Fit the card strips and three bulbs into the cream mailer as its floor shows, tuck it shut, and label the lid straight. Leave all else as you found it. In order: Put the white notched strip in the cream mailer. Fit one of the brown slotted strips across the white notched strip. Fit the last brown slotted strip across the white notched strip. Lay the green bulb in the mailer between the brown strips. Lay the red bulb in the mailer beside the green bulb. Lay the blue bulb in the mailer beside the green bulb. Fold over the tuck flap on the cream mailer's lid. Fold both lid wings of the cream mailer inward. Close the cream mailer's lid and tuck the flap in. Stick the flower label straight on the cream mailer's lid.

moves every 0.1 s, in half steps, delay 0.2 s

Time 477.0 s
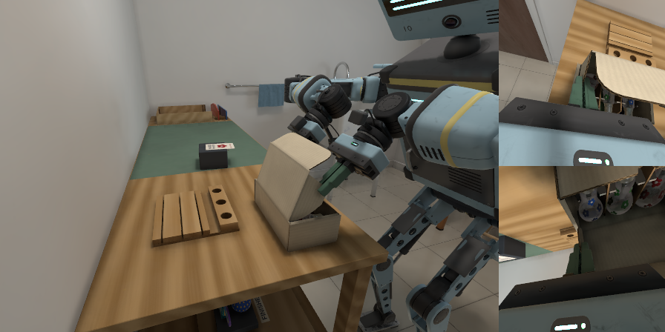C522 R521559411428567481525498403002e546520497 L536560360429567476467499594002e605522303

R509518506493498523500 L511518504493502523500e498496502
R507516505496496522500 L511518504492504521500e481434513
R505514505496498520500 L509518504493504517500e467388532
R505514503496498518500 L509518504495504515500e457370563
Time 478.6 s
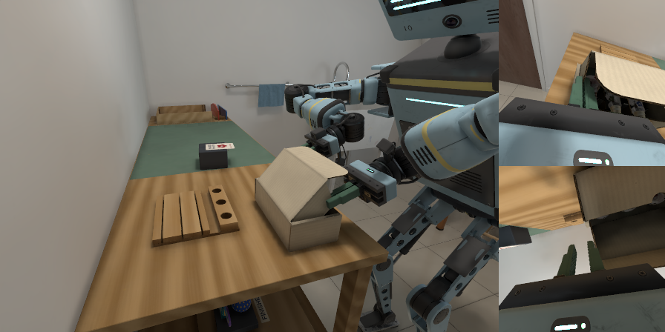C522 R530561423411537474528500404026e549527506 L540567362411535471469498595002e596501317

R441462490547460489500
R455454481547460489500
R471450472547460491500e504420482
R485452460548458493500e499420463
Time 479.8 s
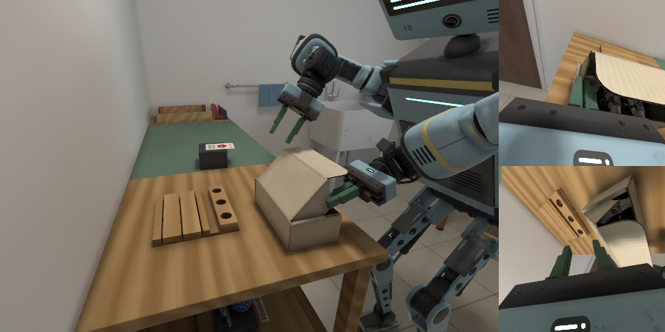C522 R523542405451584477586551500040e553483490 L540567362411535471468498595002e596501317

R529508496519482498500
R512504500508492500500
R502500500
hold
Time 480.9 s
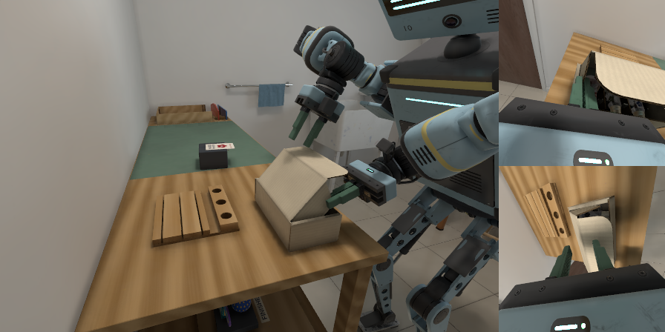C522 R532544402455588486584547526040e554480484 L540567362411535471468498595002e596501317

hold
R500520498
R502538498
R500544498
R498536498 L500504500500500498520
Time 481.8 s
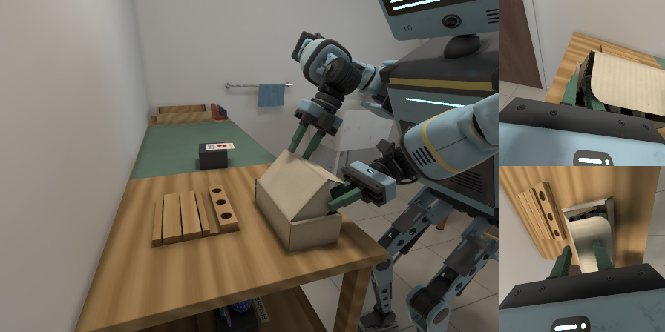C522 R531552401455588486584547526040e552485482 L540567362411535471469498595022e596501317

L522492502
L541484500
R500502500500502500500 L550478473e525470474
Re503496496 L543478439502500498528e542430472
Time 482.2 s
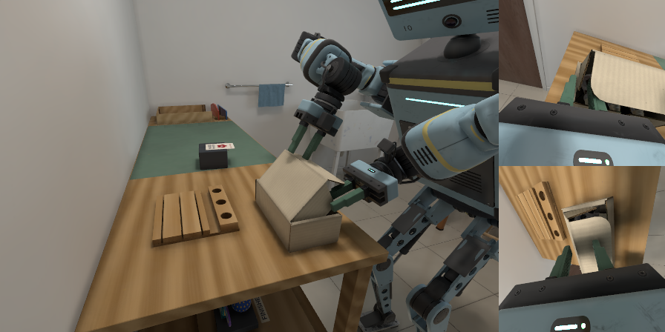C522 R531552401455588486584547526040e552485482 L543566362411536471469498595022e597500315

L516480422506502489500e575432441
L485480420513504478500e609472403
L461486437516504471500e599504412
L445486460518506469500e568510444
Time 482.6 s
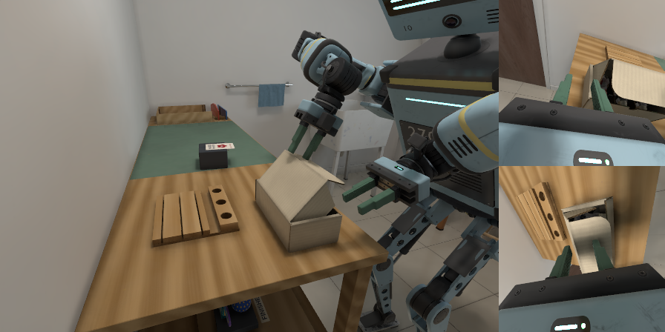C522 R532552401455588486585547525040e552484482 L549562349413542474469497595049e613490302

L431486486519508467500e529508477
L428490504519508467500e496510499
L428496522518508469500e470506518
L428500533520508469500e454494536
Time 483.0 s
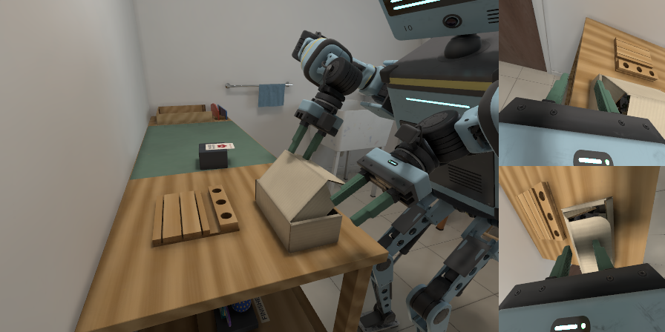C522 R532552401455588487585547525040e552484482 L537559342425564484472490595050e620492295

L433506542519508467500e444494548
R498502500 L433508548519506467500e439504553
L438516555520506469500e434522556
L446520557520508469500e438530557
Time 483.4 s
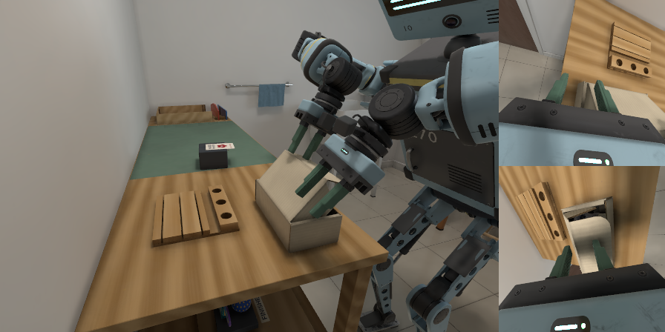C522 R532552401455588487585547525040e552484482 L522559349442581498474483595050e609492305

L454526558520508469500e435542562
L459530561520508469500
L469538565520508469500
L476546569518510469500
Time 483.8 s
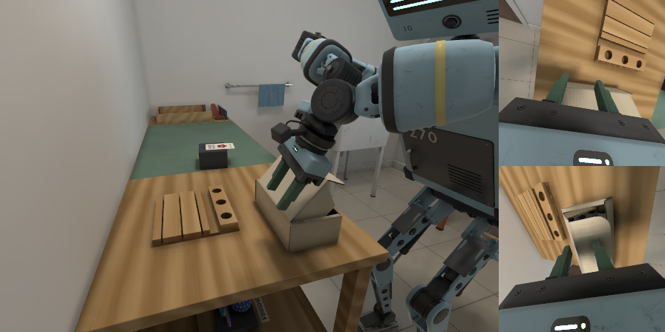C522 R532552401455588487585547525040e552484481 L510564362462592514474475593050e595501318

L483552574518510471500
L490554573517506475500
L503546558511502484500
L513534539
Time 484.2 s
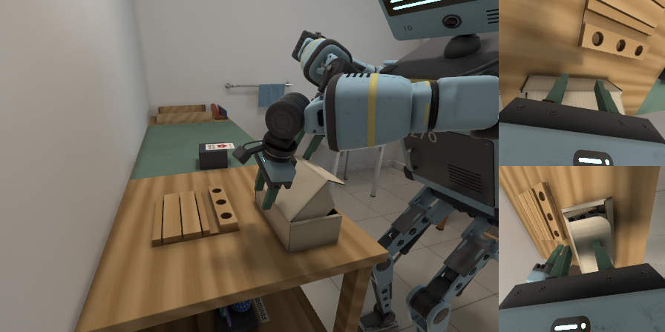C522 R532552401455588487585547525040e552484481 L506573376483595528474468591050e587511332

L511516518500500500500
hold
hold
R502516500 L500500500
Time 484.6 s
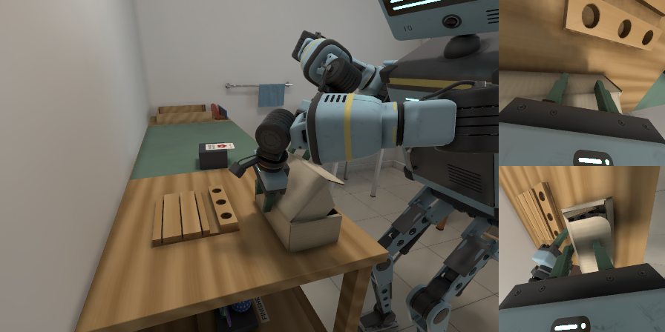C522 R531552401455588487585547525040e552484482 L508580385491594533473466590050e584517340

R502530500
R496540499
R488542498
R483538495499500504500
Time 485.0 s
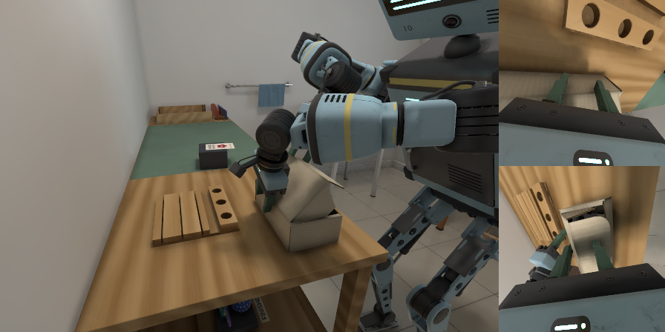C522 R532555401455588487585547525040e551485481 L508580385490594533473466590050e584517340

R481530494498500508500
R486522497496500511500
R494516499495500513500e501498496
Re501498494
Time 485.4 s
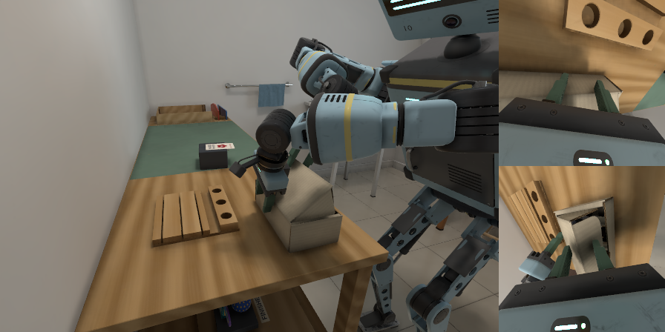C522 R530562400453587486584549525040e550490480 L508580385490594533473466590050e584517340

R498504500
hold
hold
R502510500498500508500
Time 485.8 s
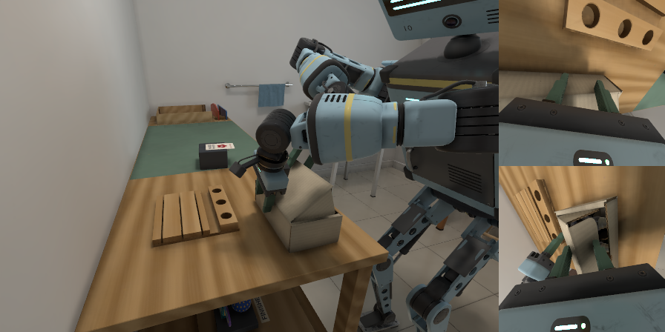C522 R529564400448584485581554524040e550490479 L508580385490594533473466590050e584517339

R504518499498500512500
R506522499495500513500
R506522499496498509500
R506516501501498494500
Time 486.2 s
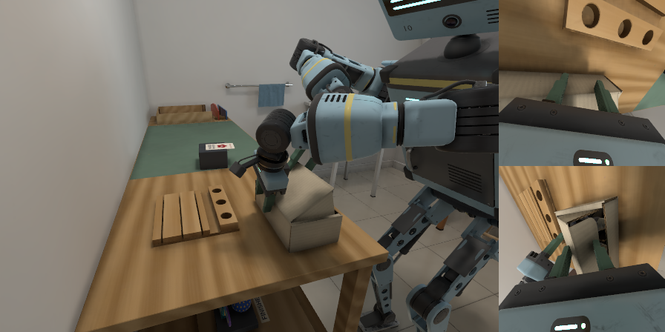C522 R530565400443581484577559523041e549490478 L508580385490594533473466590050e584517339

R508506502507500477529e502496502
R512504500510500471500e502494502
R516506503507498473500e500502502
R517508505504500482500e499502504
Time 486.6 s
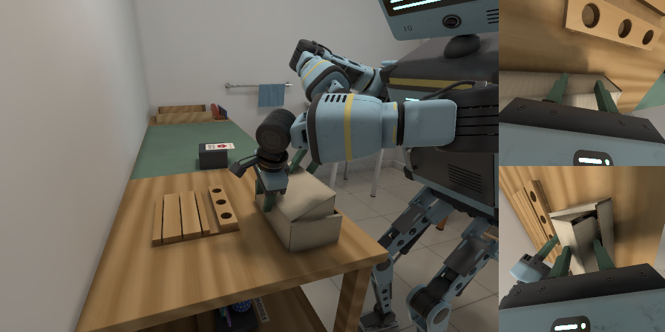C522 R532568401452586486583550525057e549491478 L508580385490594533473466590050e584517339

R515510505501500494500
R516516503
R512522502
R509532504
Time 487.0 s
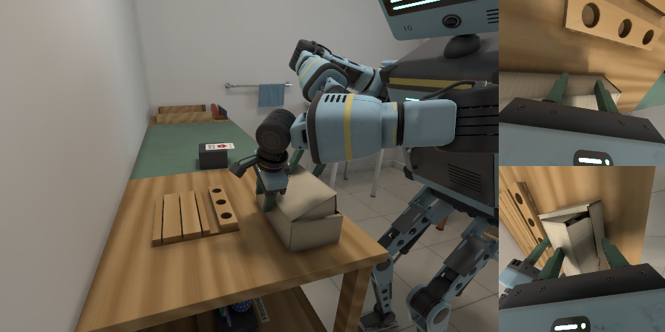C522 R535569401458590487586544526070e549491479 L508580385491594533473466590050e584517339

R509540504
R507540504
R506532501
R504520501
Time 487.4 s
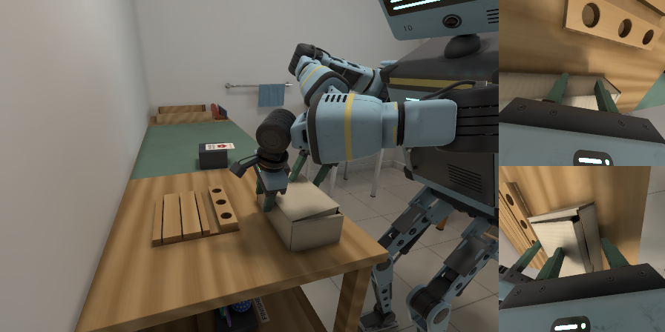C522 R537575402458590487586544526070e548494478 L508580385490594533473466590050e584517340

hold
hold
R505478503 L494480499
R508454512500500500460 L491456496500500500464
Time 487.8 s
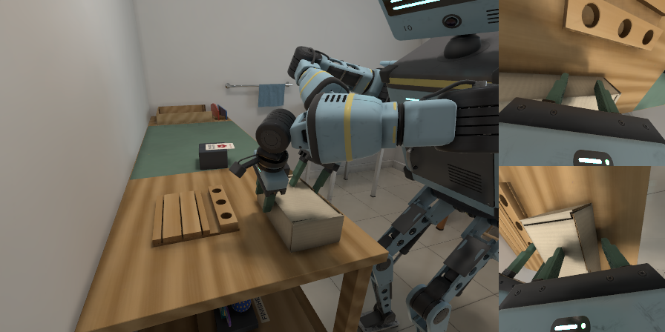C522 R537578402458590487586544526071e548496477 L508580385490594533473466590050e584517339

R492446539498502508460e512460543 L491432494496500499500
R472456570497504514460e512466572 L500424490490500498500
R456474589496504518472e510486592 L530440473483502495500
R448494596496504520500e511502598 L562470453477502493500
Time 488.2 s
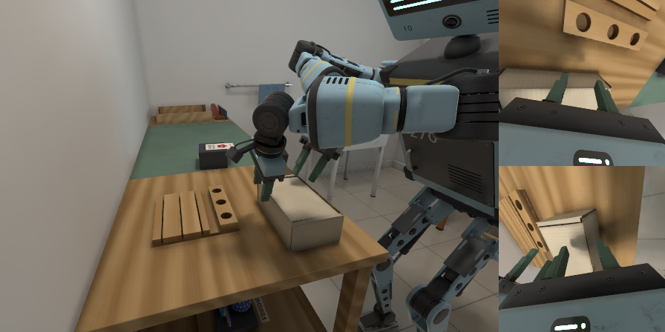C522 R535568410453587487584549524037e550490486 L506567383491595530473469591047e584510342

R446502597496504522500e517510601 L580488438477500493500
R446500597496504522500e520532606 L584488435477500493500
R448500600496504522500e526548615 L581488441477502491500
R445502601496504522500e535550611 L574490447477502491500
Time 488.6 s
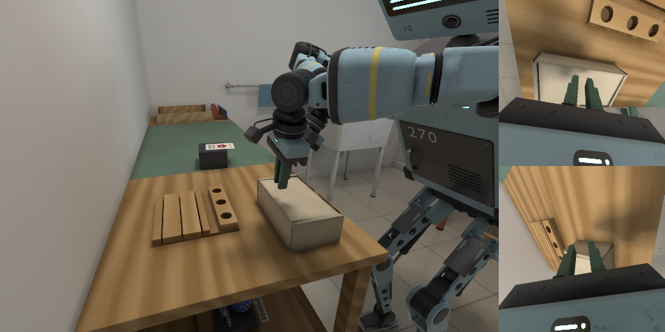C522 R524567431440579485576562520024e553493509 L522562372495599513472486595014e591499327

R446502599496504522500e545560611 L555494458483500495500
R448500598496504522500 L536494472489500496500
R448502600496504522500e563560596 L519498485
R446500599495504524500
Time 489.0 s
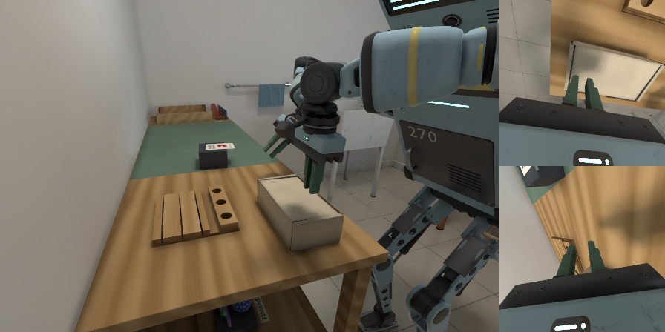C522 R513568453428567485566574516024e563505532 L534560363499600501473499596014e597493319

R445500601495504524500
R448500598494504521500
R450498596494504521500
R453500591496504520500
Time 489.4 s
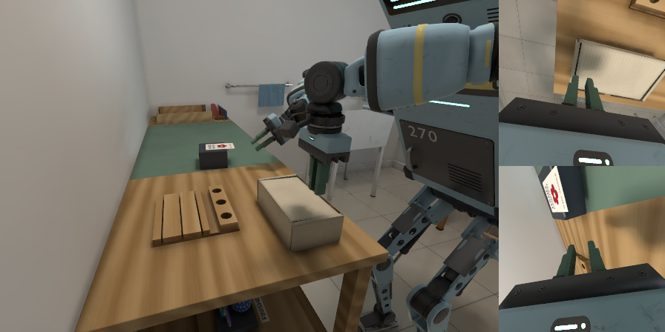C522 R502568474417554484553584511024e578514548 L535560362500600500473500596014e597492319

R463500572497504516500
R476500548498502510500
R489500524499500506500
hold
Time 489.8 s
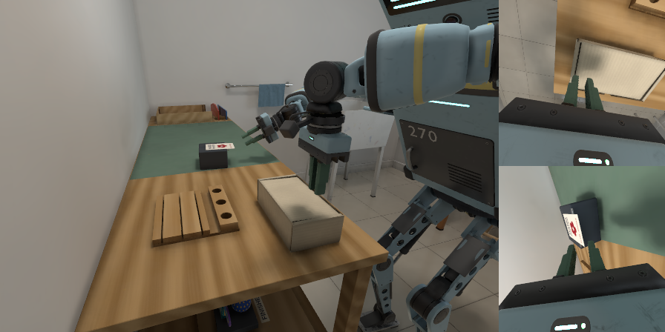C522 R494568490411544485543590508024e587518554 L535560362500600500473500596014e597492319

hold
hold
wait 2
R481506494
R463514493500502500500
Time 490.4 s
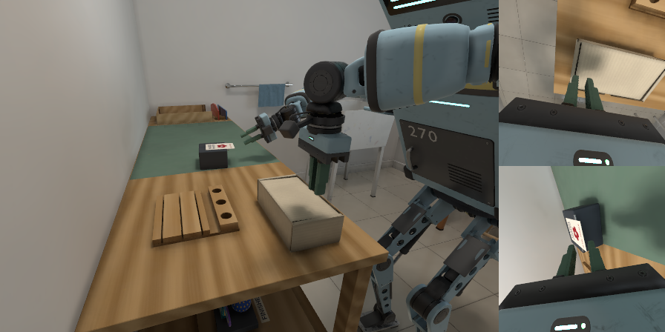C522 R493568491411542485542591507024e588518555 L535560362500600500473500596014e597492319

R457518491
R461518492
R464516495
R472514497498500500497
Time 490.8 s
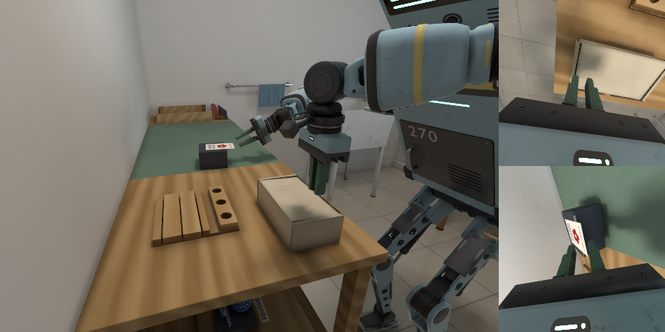C522 R486570489411542486542591507024e580518550 L535560362500600500473500596014e597492319

R484500497
R496488499500500500497
R500488500
R500496500500500500497
